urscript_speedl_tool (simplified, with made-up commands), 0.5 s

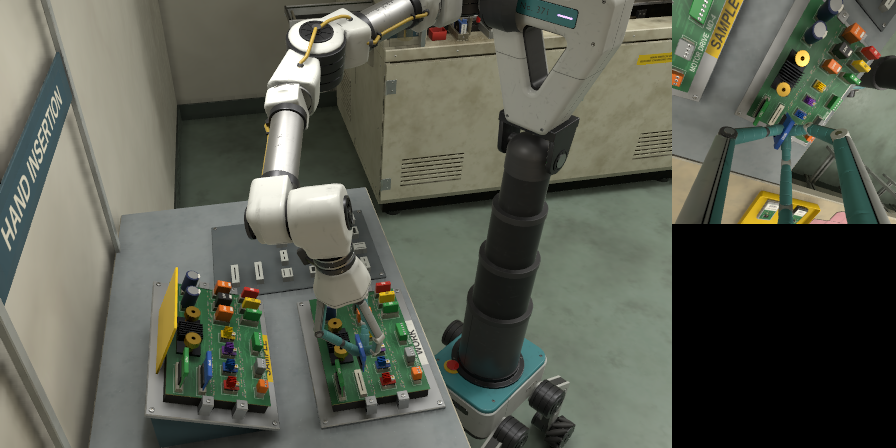R 35 780 672, 19 98 5, 96 -20 21, 1, tips 0 -6 198, 4 6 196, -4 7 196. Base. Camera 892, 0 61 79, 100 1 0

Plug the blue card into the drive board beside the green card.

speedl(in_tool([-0.001, -0.006, 0.038, 0.00, 0.01, 0.01]), a=5)
rq_move(224)
set_thumb([0.000, 0.000, 0.000])
set_index([0.000, 0.000, 0.000])
set_middle([0.000, 0.000, 0.000])
set_base([0.000, 0.000, 0.000])
